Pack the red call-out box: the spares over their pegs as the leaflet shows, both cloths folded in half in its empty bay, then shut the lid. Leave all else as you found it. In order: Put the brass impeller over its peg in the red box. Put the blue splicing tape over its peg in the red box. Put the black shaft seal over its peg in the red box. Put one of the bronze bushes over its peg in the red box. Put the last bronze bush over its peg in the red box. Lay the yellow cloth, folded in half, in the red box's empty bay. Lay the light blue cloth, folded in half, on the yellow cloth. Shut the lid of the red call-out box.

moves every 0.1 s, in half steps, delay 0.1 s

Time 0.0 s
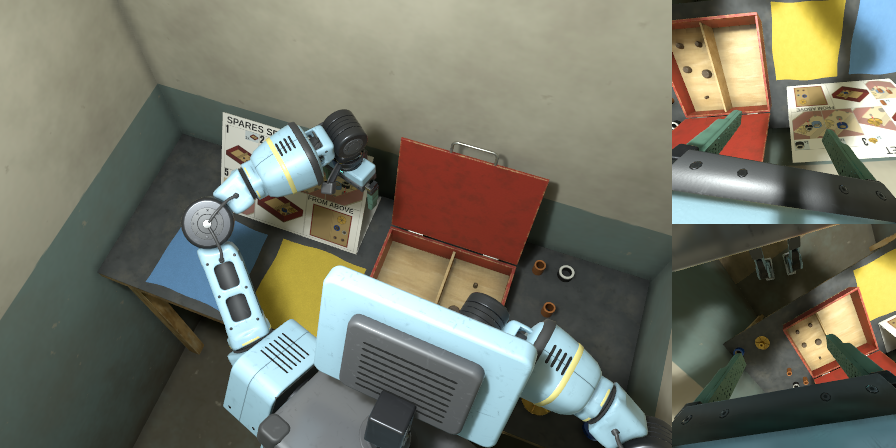C562 R539794334500600500423500564110e597756286 L487807434500600500424500565110e421762394

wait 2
L496500500
L491498500500498500500
L485498501499496498500
L479496501499494498500
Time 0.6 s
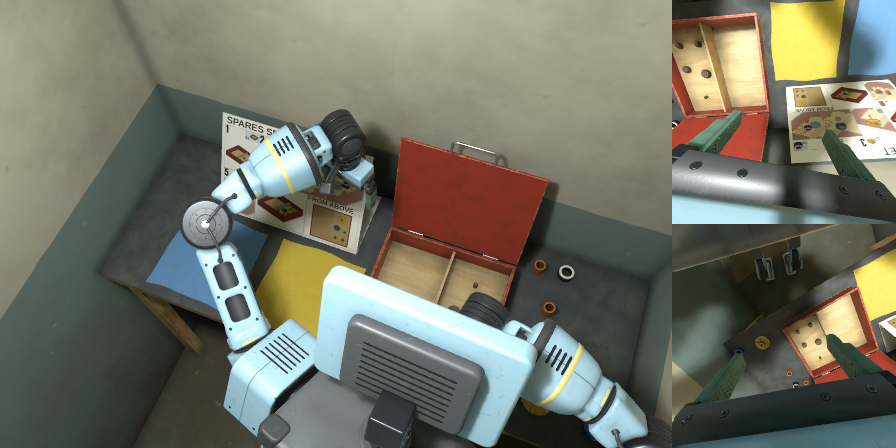C562 R539794334500600500423500564110e597756286 L485807434500600500423500564110e420763394

L474496501501492497500e478502491
L470498501501490497500e474502488
L465498501498490496500e470506488
L462498498497488495500e465508488
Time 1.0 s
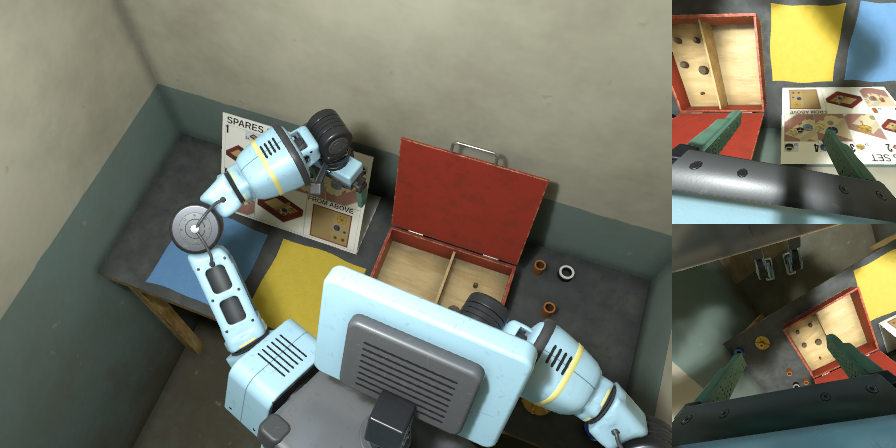C562 R539794334500600500423500564110e597756286 L480807434502600500419502559110e416763392

L459500497497488495500e460512486
L456504497497488495500e458516487
L455508495497486493500e456522486
L456510492494486492500e455526484
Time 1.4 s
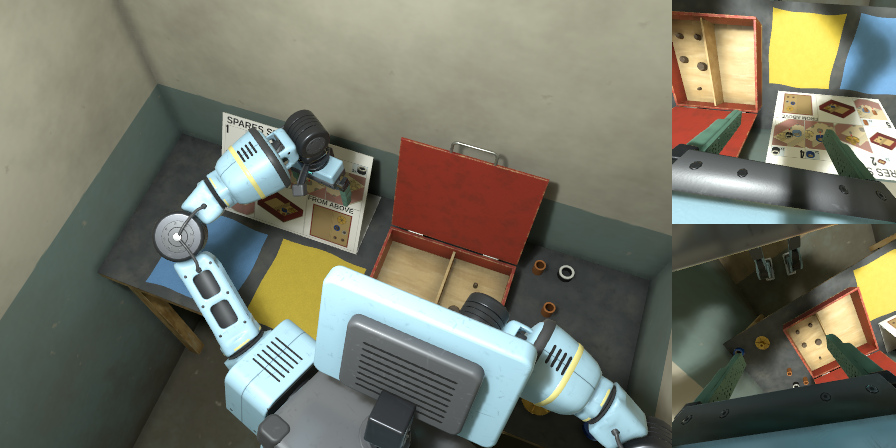C562 R539794334500600500423500564110e597755286 L470807434507600498414506551110e407766389

L457514489494488492500e456532486
L460516486493488490500e456534486
L465520483490488489500e456542488
L472524482490490489500e462544489
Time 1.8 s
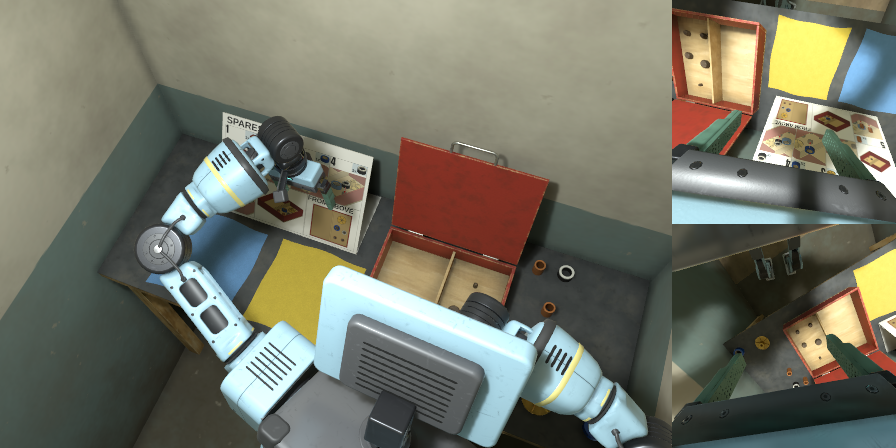C562 R539794334500600500423500564110e597756286 L462810431514599495411515542110e397773386

L477528480490492489500e464548490
L486530476490492487500e465554492
L496532473487496486500e473558500
L505532473487498486500e483560506
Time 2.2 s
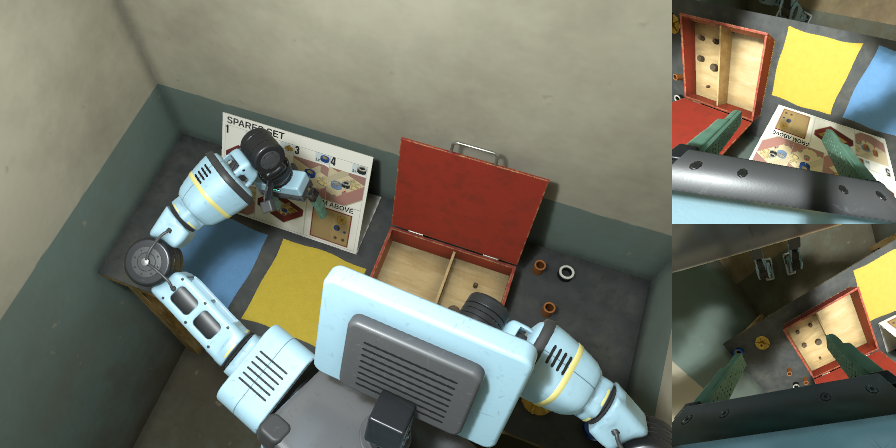C562 R539794334500600500423500564110e597756286 L457816426524596488410527535110e389783384

L515534471488500488500e488562508
L524532466488504488500e494562510
L532528465488508488500e504564518
L542524462488510488500e510560522
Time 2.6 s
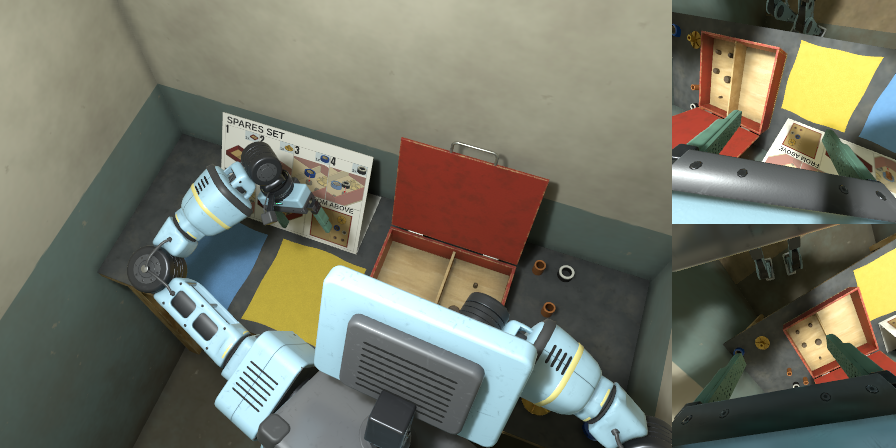C562 R539794334500600500423500564110e597756286 L461823420533592479414538533110e386797385

L549520459490512489500e517558525
L553516457491514491500e525554530
L555510454494518492500e533548531
L562504448497520493500e544542537
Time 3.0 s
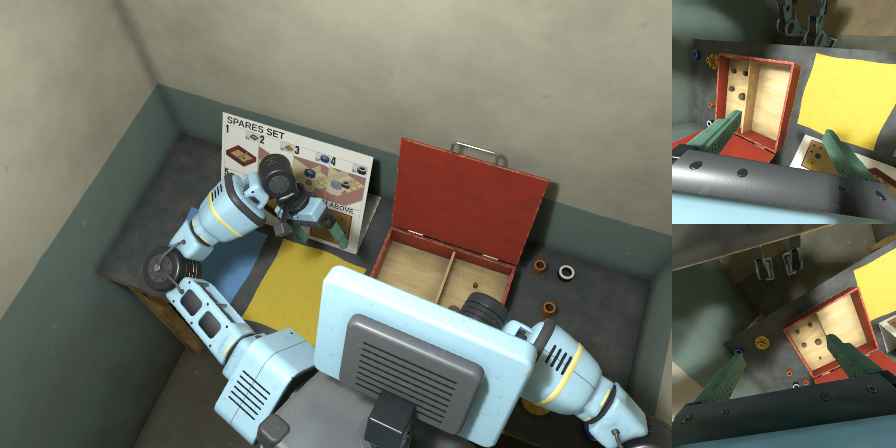C562 R539794334500600500423500564110e597755286 L471827411537588470420547538110e390809390

L562498448497522495500e546532536
L559496447498524496500e550522536
L558494446502524499500e556516538
L555492443504524500500e559508536
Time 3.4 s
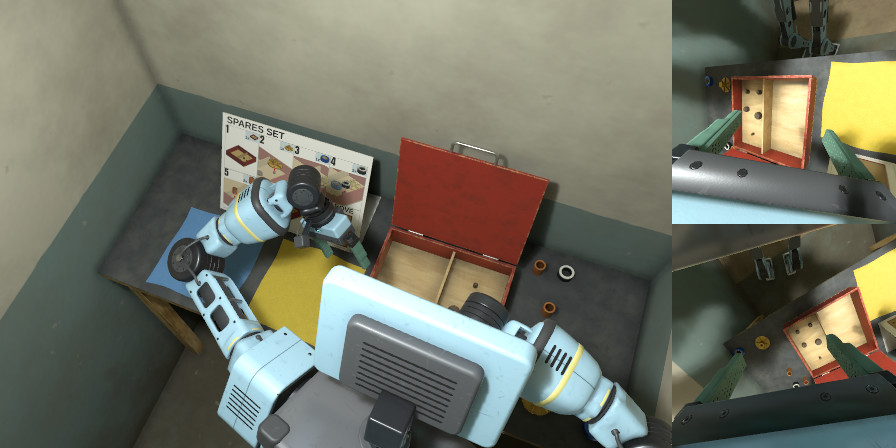C562 R539794334500600500423500564110e597755286 L484827400534586462429550550110e400816398

L550488443507524501500e558500534
L544486444510524502500e559490532
L538488444511522504500e560486529
L532486447513522505500e559478525
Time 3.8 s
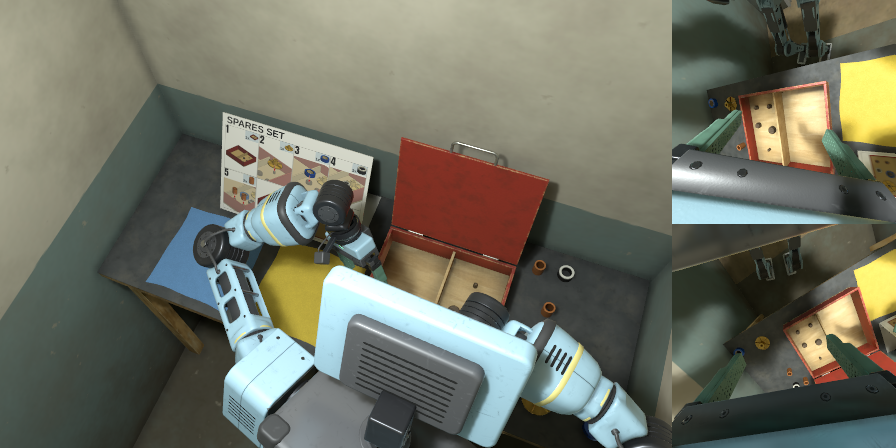C562 R539794334500600500423500564110e597756286 L495824387526589463439545565110e413817406

L527490450516522506500e557472522
L524492453516520506500e555468518
L519492456516518506500e553466514
L514494460517516507500e550464512
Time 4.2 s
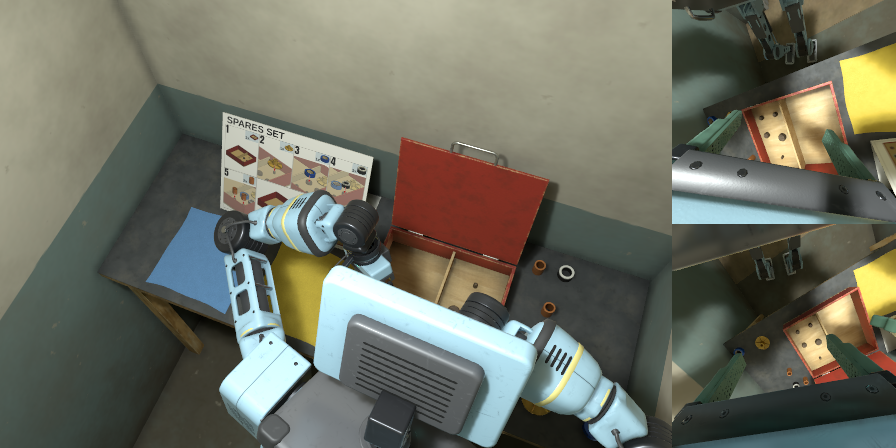C562 R539794334500600500423500564110e597755286 L500822377516594470448534578110e426811411

L510494464517516507500e545458507
L508496470517514507500e539456503
L504498471517512507500e538462502
L504498476516510506500e533464500
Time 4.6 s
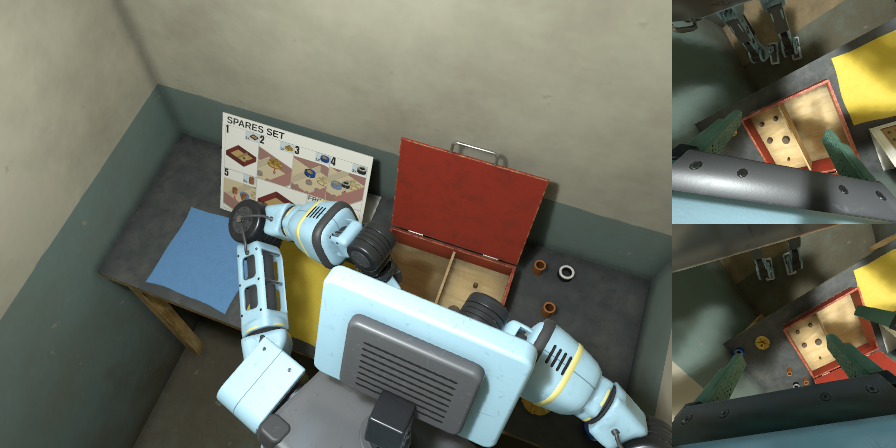C562 R539794334500600500423500564110e597756286 L502821369508598481456520587110e436802413

L502498481516508506500e530462497
L499500485516508506500e525466497
L498500486513506505500e522472496
L499498489511506504500e520474495
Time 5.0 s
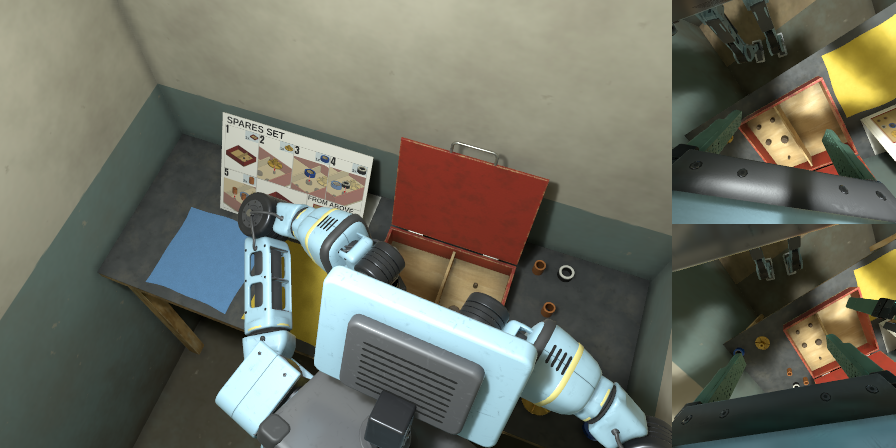C562 R539794334500600500423500564110e597756286 L503821365503600493461507592110e443794412

L500500491508504503500e514482498
L499500494506502504500e510486498
L498500496505502502500
L499500498
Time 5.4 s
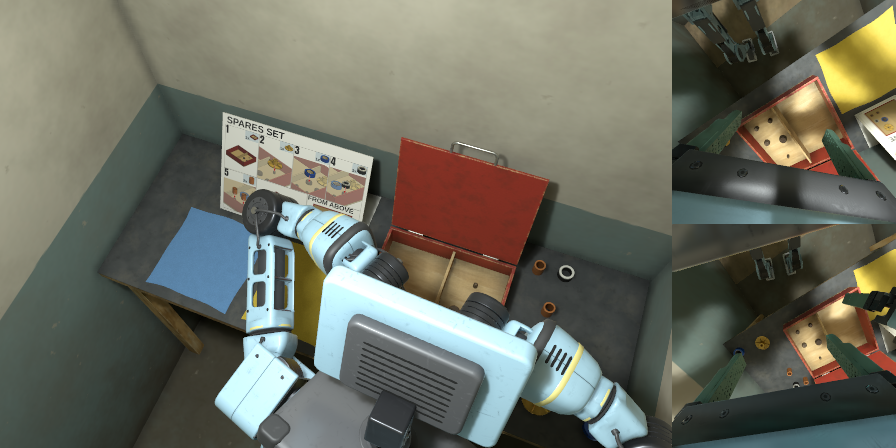C562 R539794334500600500423500564110e597756286 L502821364500600499463501593110e446790412

hold
hold
Re503506505
Re506518517
Re509528524
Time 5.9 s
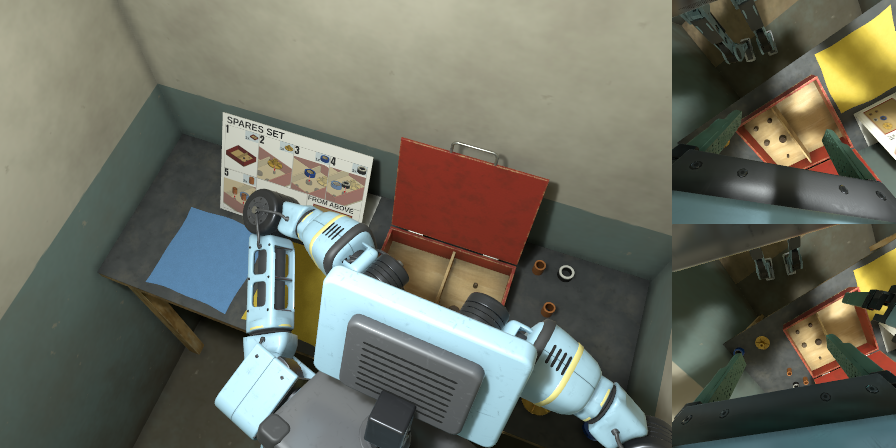C562 R539794334500600500423500564110e597756286 L502821363500600500463500593110e447789411

Re509526523
hold
hold
hold
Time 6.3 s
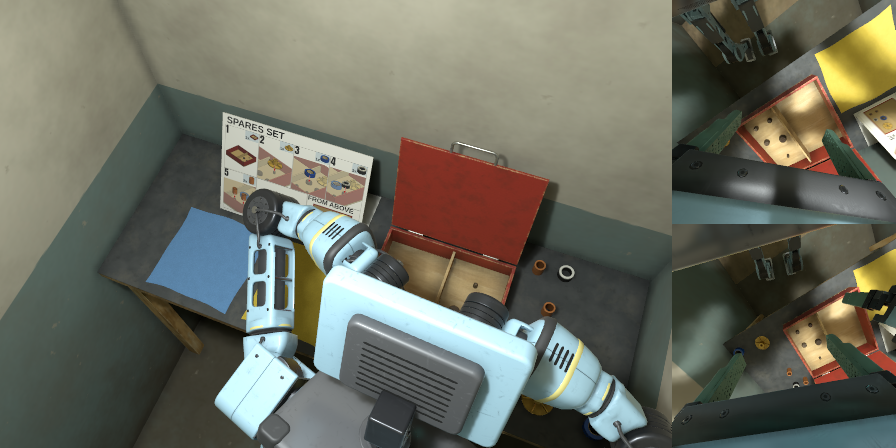C562 R539794334500600500423500564110e599761290 L502821364500600500463500593110e446789411

B500501501
B501504503
B501509506
B502514509
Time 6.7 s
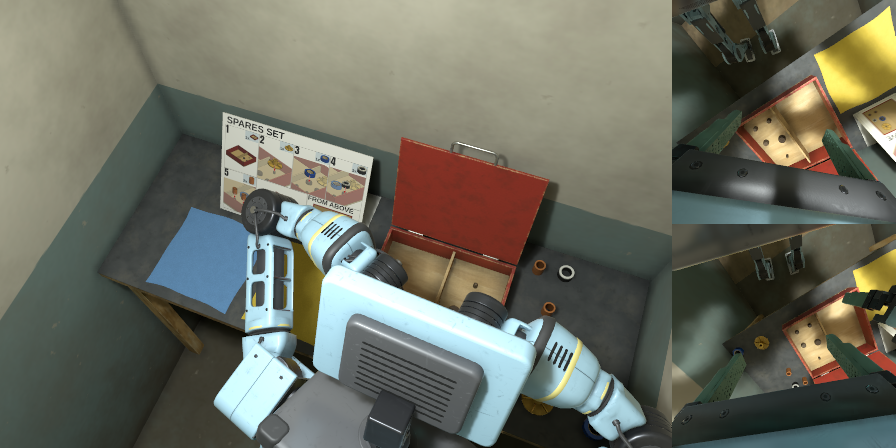C562 R538794335500600500423500563110e598761291 L501821364500600500463500593110e446789412

B503518513
B503522516
B503526518
B504530520
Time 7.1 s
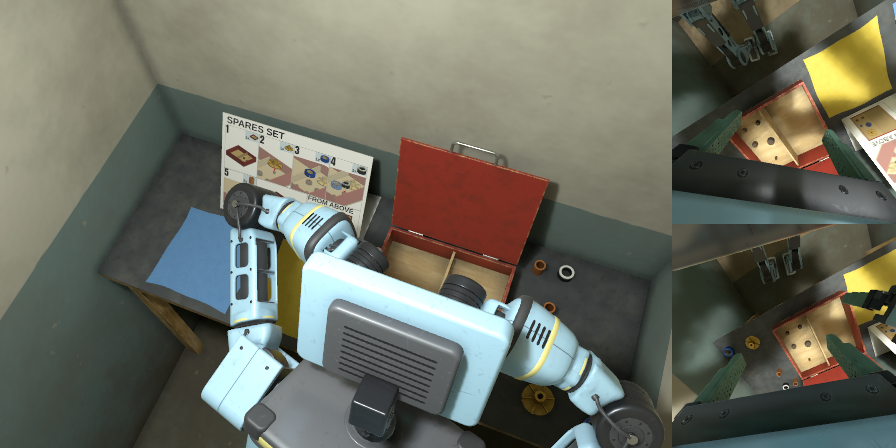C562 R530794343500600500420500560110e593761301 L492821371500600500459500591110e436789416

B504533522
B504535524
B505536525
B505537526
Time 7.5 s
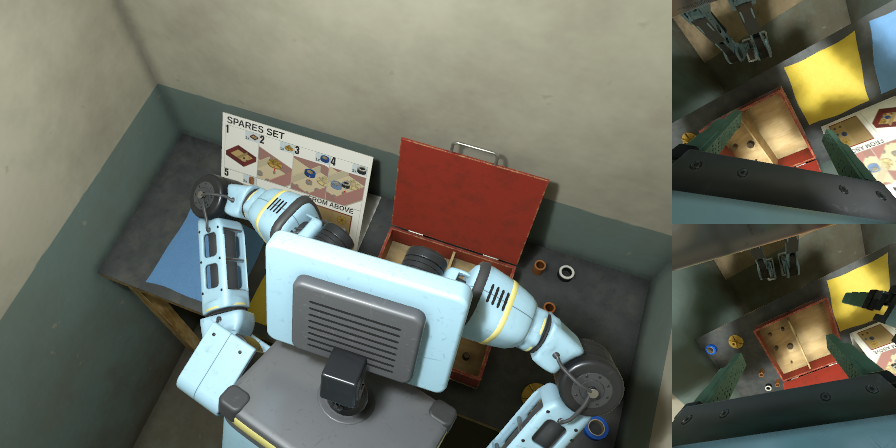C562 R516794357500600500416500555110e582761317 L476821382500600500453500588110e417789422

B505537526
B505537526
B505537526
B504536525
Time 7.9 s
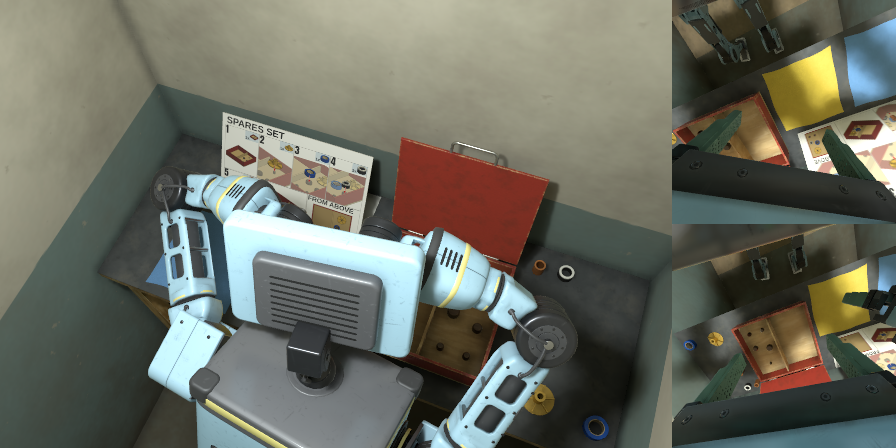C562 R498794370500600500412500548110e567761337 L457821392500600500446500584110e395789428

B504534524
B504532522
B504529520
B503525517
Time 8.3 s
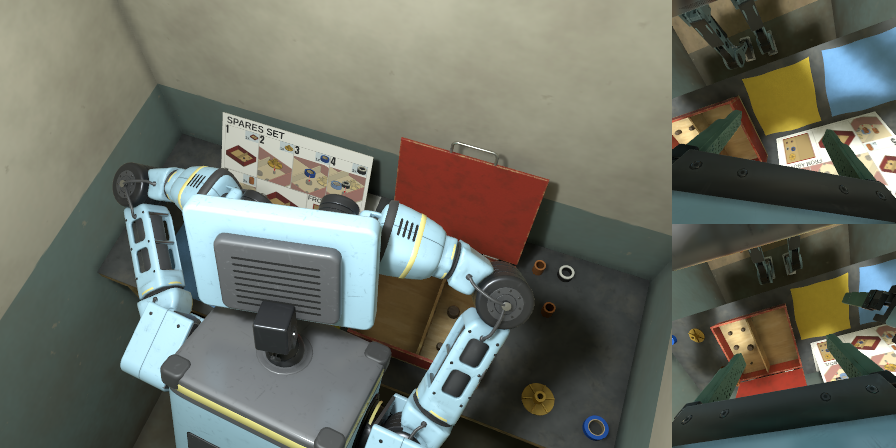C562 R482794381500600500409500542110e553761353 L439821400500600500440500580110e374789432

B503521515
B502517512
B502513509
B501508505
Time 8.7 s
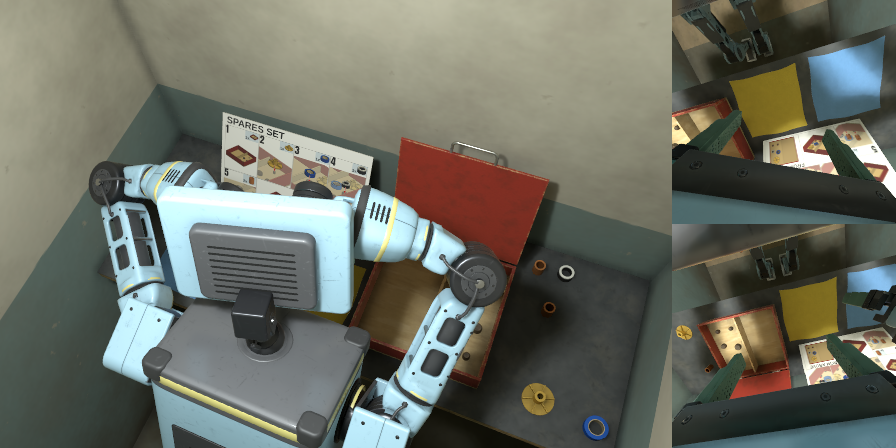C562 R471794387500600500407500538110e542761363 L427821405500600500437500578110e361789433

B501504502
hold
hold
hold
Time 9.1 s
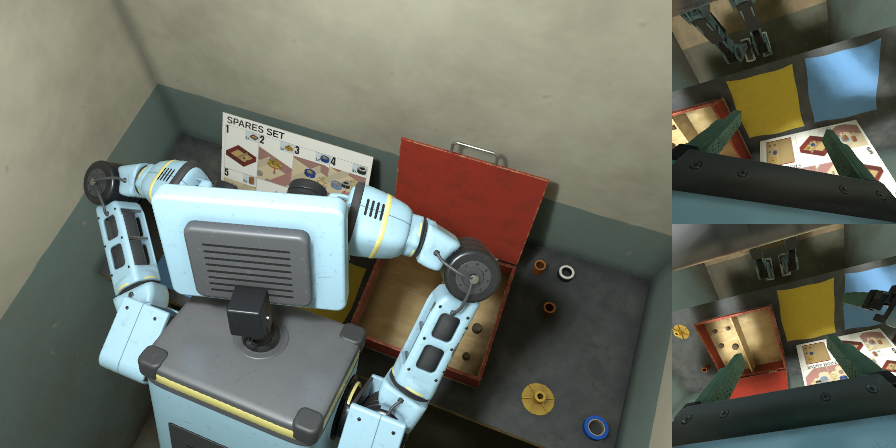C562 R470794388500600500407500537110e540761365 L426821405500600500437500577110e358789434

hold
R513510494500500500460
R533524488500500500460
R554538479500500500460
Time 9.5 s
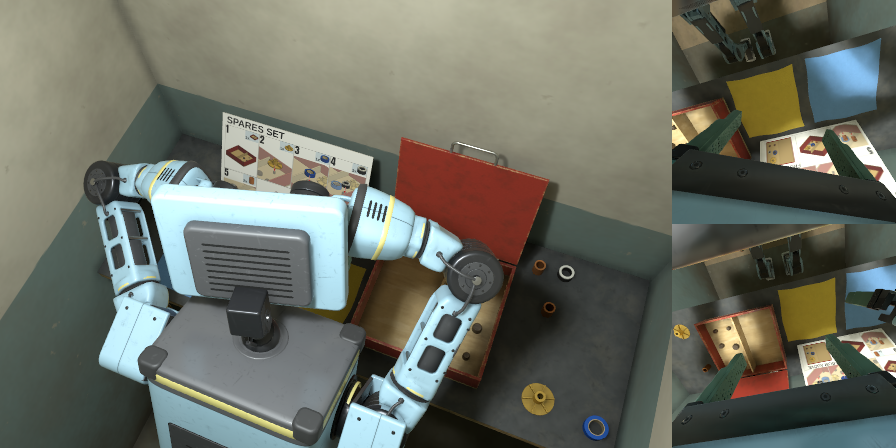C562 R472795388500600500407500537100e541761365 L426821405500600500437500577110e358789434

R569548473500500500462
R579554469e577542457
R583558469e578544447
R582558467e575550443
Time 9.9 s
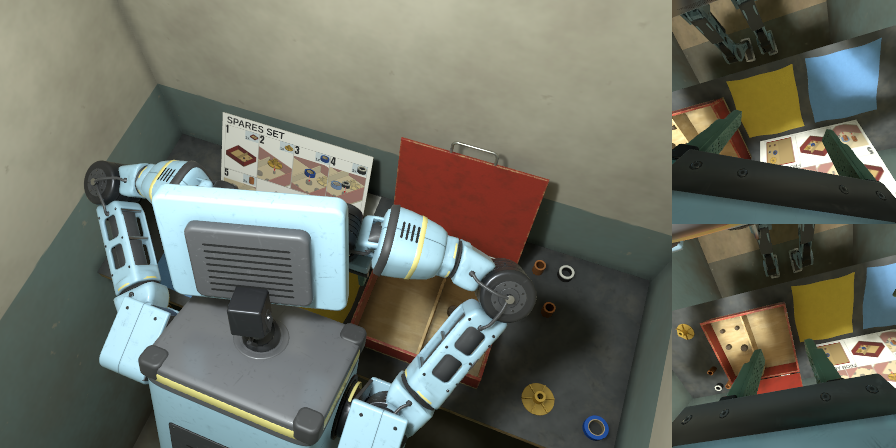C562 R487806382500600500407500537055e555769359 L426821405500600500437500577110e358789434

R582558467e570554438
R582558467e565556431
R582558467e559558426
R580556467e554558418
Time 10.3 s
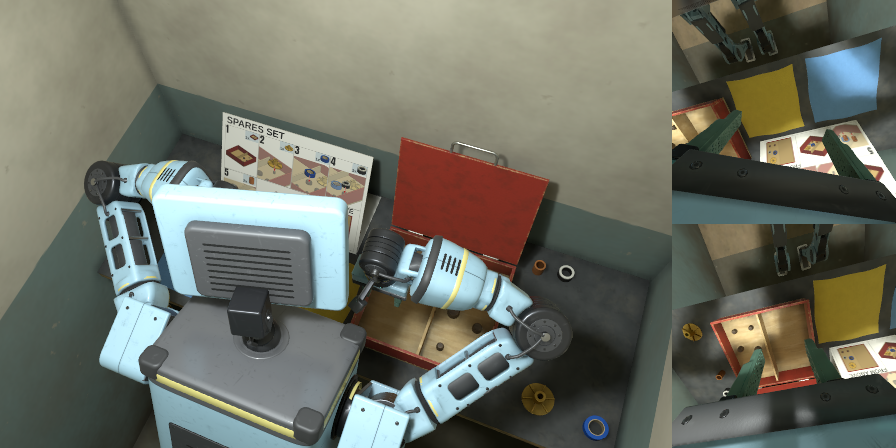C562 R504819375500600500407500537055e571781345 L426821405500600500437500577110e358790434

R581558469e546556409
R583560469
R582558467
R580556467
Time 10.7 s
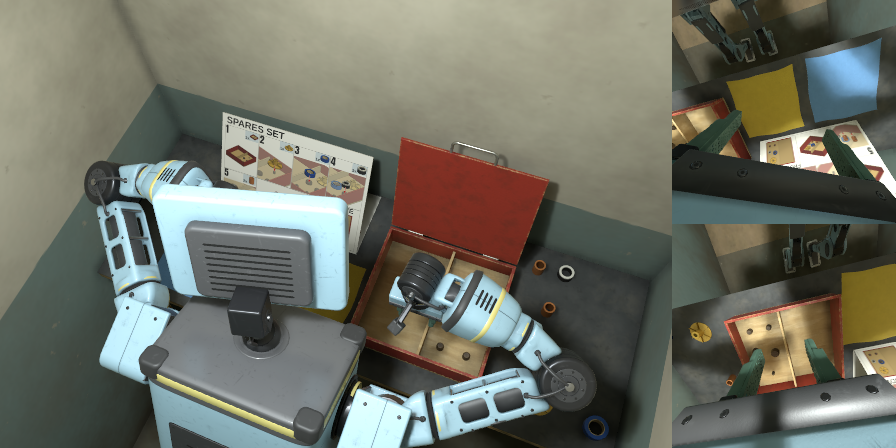C562 R522831368500600500407500537055e581793325 L426821405500600500437500577110e358790434

R581556469
R583558469
R583558469
R582558467
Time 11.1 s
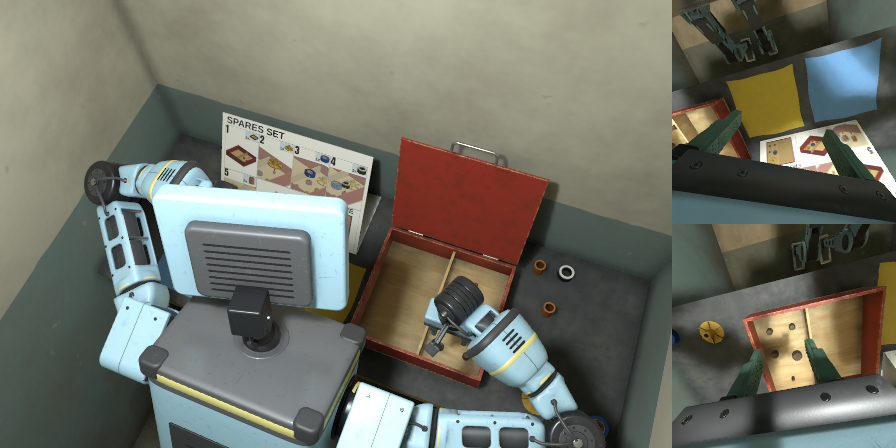C562 R542846360500600500407500537055e583806296 L426821405500600500437500577110e358790434

R580556467
R580556467
R583558469
R583558469
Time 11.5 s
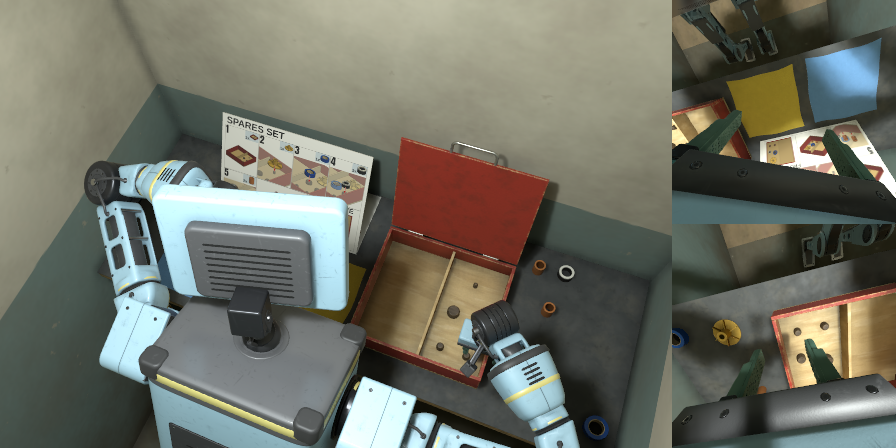C562 R557857353500600500407500537055e579808281 L426821405500600500437500577110e358790434

R583556469
R583556469e480504458
R583554469e483504466
R581550469e486504474
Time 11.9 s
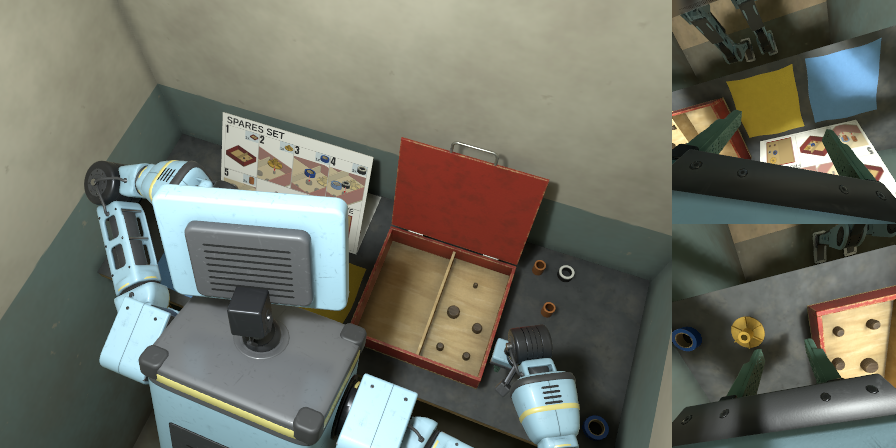C562 R575869346500600499407500537055e574808270 L426821405500600500437500577110e358790434

R575544470
R559534476
R540520484
R521512493
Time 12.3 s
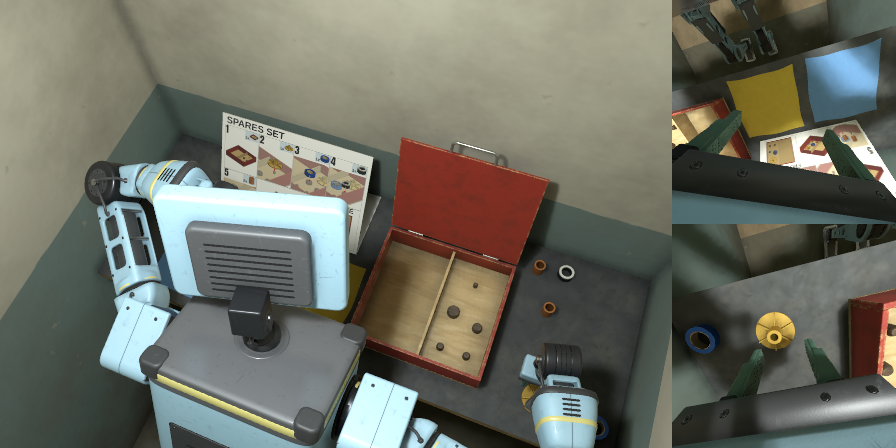C562 R590878340500600500407500537055e572809266 L426821405500600500437500577110e358790434

hold
hold
R498498500
hold
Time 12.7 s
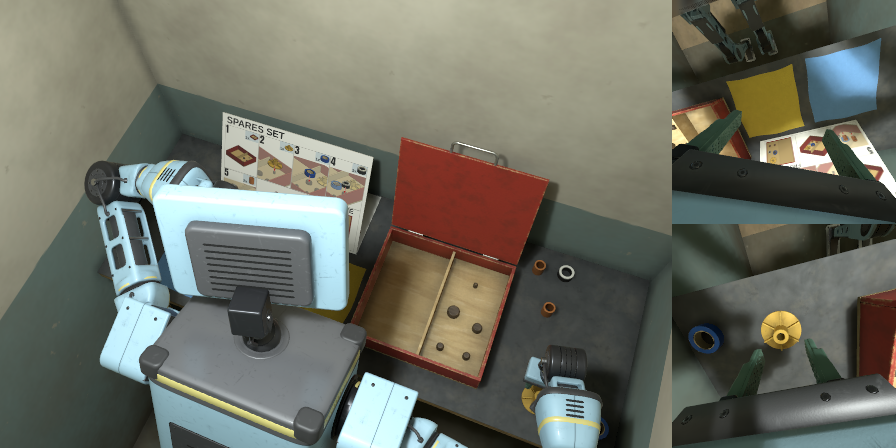C562 R591879340500600500407500537055e572809266 L426821405500600500437500577110e358790434

hold
E494509
E475532
E451565
E429594
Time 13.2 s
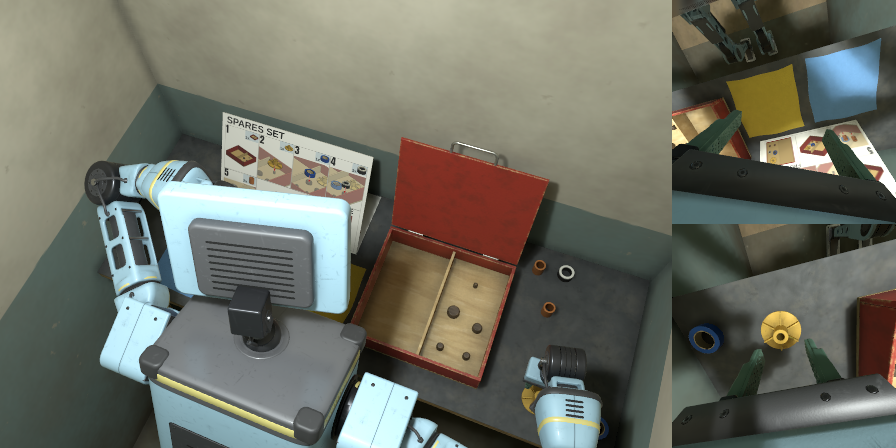C562 R591878340500600500407500537055e572809266 L426821405500600500437500577110e358790434

E419607
E425599
E446571
hold
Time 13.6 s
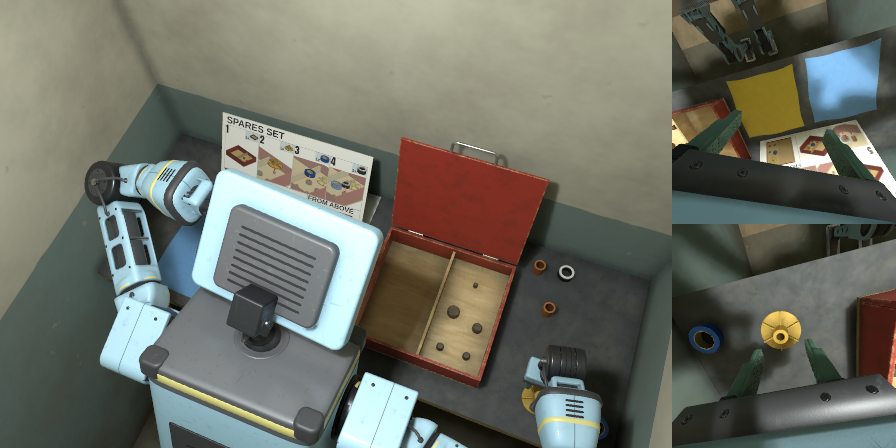C562 R591878340500600500407500537055e572809266 L426821405500600500437500577110e358790434

hold
hold
hold
hold
hold
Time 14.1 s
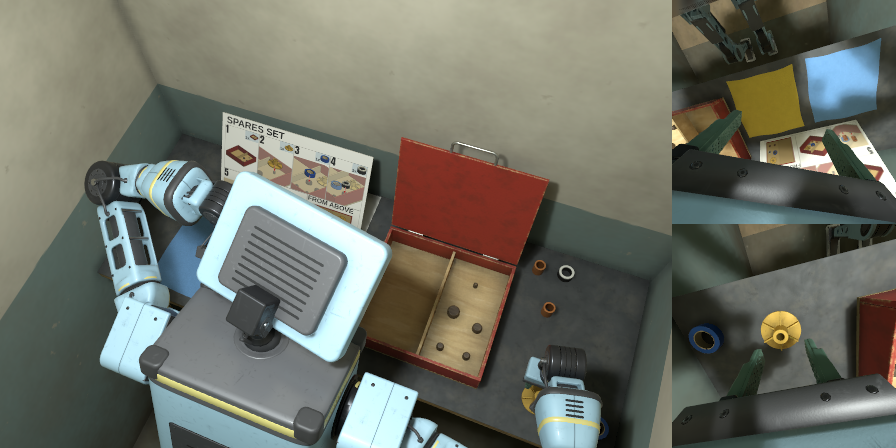C562 R591878340500600500407500537055e572809266 L426821405500600500437500577110e358790434

R500504500500500500490
R503520498
R504536495502502499491
R504548495
R504552495
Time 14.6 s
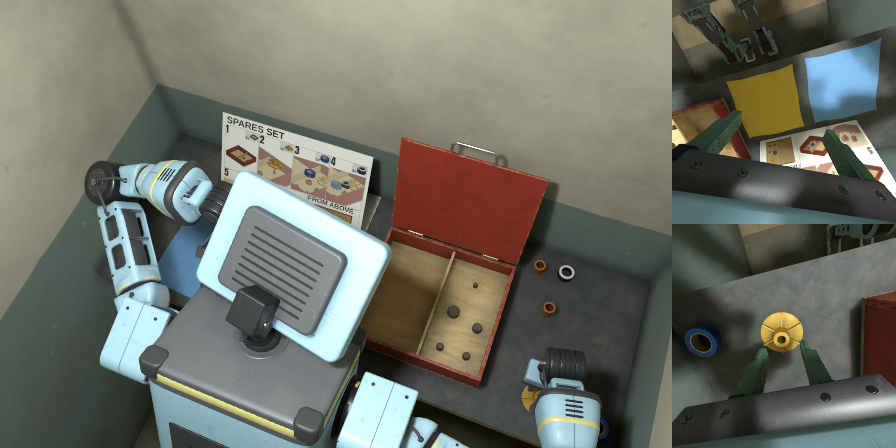C562 R592882339500600500407500537042e573809267 L426821405500600500437500577110e358790434

R502544496
R501530497
R500520500
R501512502
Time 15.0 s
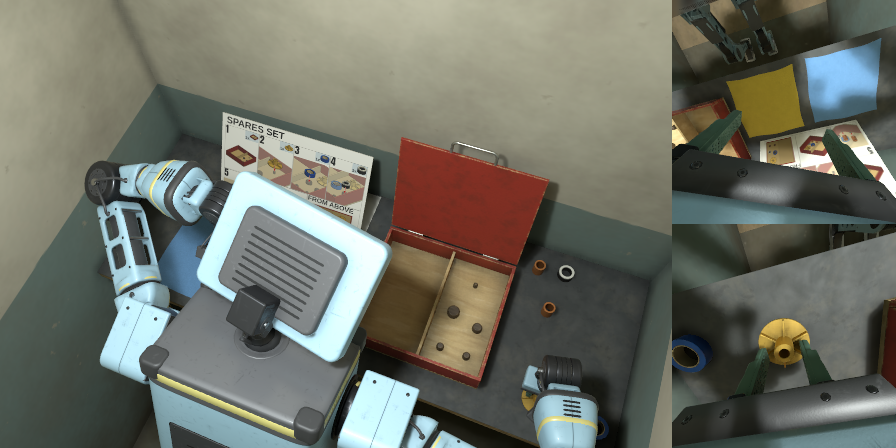C562 R592892338501600500407500537042e574809268 L426821405500600500437500577110e358790434

R501506502
hold
hold
R499500498501500502460
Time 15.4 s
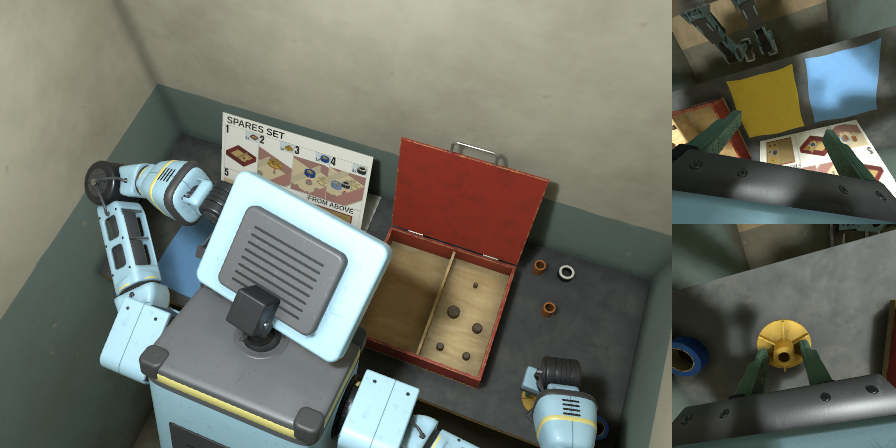C562 R592893339501600500407500537042e574809269 L426821405500600500437500577110e358790434

R499500498501500502460
R500500500500500500466
hold
R500496500
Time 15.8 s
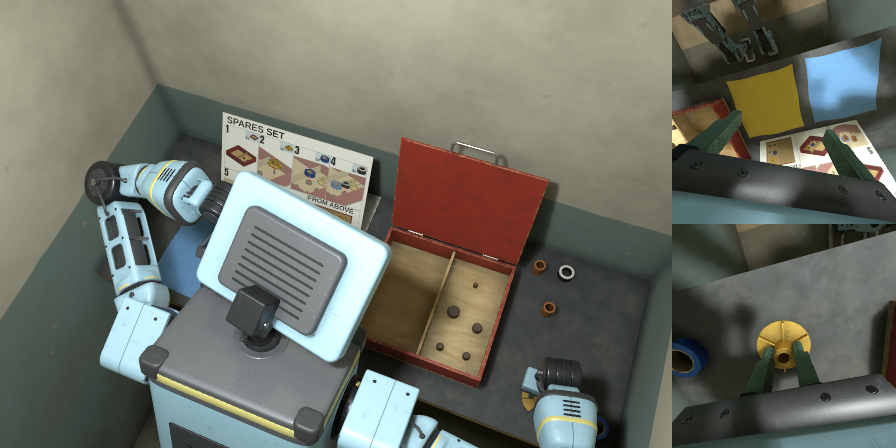C562 R592893338500600501407500537026e574809269 L426821405500600500437500577110e358790434

R500480500
R499458503e494504487
R496432512
R493414526
